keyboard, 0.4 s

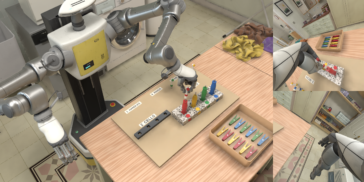R -322 827 490, 0 100 0, 57 0 -82, 104, tips 9 -10 133, 25 112 135, 7 113 135, -11 113 131. L 186 864 793, 3 100 0, -100 3 8, 0, tips 17 -41 134, 18 -62 135, 7 -49 68, -11 -47 60. Base. Camera 1076, -4 73 68, 100 6 0

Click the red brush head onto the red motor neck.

R> d1 L> f2 thumb -2 16 8 index -3 -14 9
